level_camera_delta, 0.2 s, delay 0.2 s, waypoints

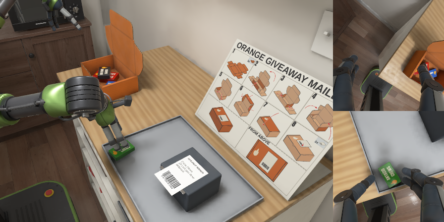R -135 552 582, 30 95 11, 28 2 -96, 58, tips 0 -38 145, 12 37 146, -12 37 147. L -439 442 1163, 26 95 15, 87 -17 -46, 126, tips 0 76 146, 12 -74 147, -12 -74 147. Base. Camera 624, 0 62 79, 100 -1 0

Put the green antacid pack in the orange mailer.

R500504500499477496501t500499500i500500501m500500501 L500500500501501500499t500500500i500500500m500500500 B500500500
